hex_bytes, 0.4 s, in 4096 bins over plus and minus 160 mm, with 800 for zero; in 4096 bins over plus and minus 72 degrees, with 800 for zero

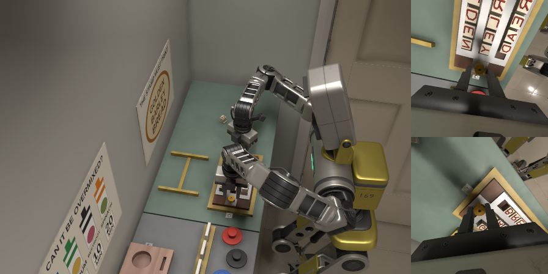R 117 1320 1223, 0 100 0, 70 0 -71, 25. L 71 1316 1011, 0 100 0, 98 0 -18, 35. Base. Camera 1382, -1 71 70, 100 2 0

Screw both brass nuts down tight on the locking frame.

7FC7FE86D800800800FFF7FA7FF8CE800800800AF0800800800
